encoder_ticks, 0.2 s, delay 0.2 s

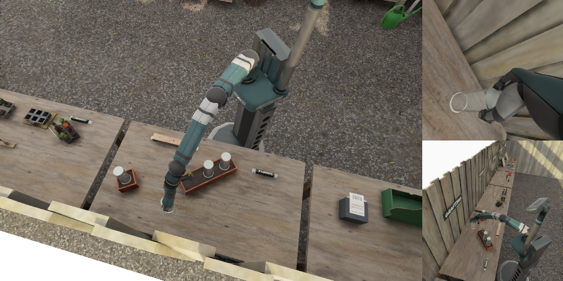R joints -30 74 45 20 -31, 746 396 172, 28 -20 -94, 58 82 0, 32, tips 15 14 124, 15 76 125, 6 45 64. Torso joints 818. Base. Camera 703 731 1376, -24 -39 -89, -88 48 2
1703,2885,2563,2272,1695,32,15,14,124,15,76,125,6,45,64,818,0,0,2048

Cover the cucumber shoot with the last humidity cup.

1699,2700,2765,2255,1693,16,16,21,124,16,70,124,6,45,64,818,0,0,2048
